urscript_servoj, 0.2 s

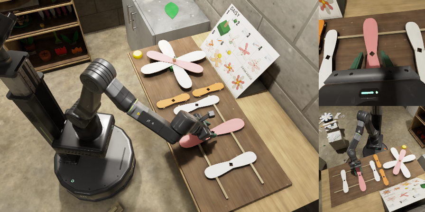R joints 19 33 80 -135 -45 -74, 705 -51 884, 59 33 -74, 49 -87 0, 52. Torso joints 225. Base. Camera 541 -619 1873, -7 56 -83, 99 14 1
servoj([0.3257, 0.5806, 1.3904, -2.3527, -0.7865, -1.2982])
rq_move(135)
set_torso([0.225])
set_base([0.000, 0.000, 0.0000])

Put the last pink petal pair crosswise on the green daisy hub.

servoj([0.3131, 0.6011, 1.4048, -2.3204, -0.7507, -1.3311])
set_base([0.000, 0.000, -0.0001])
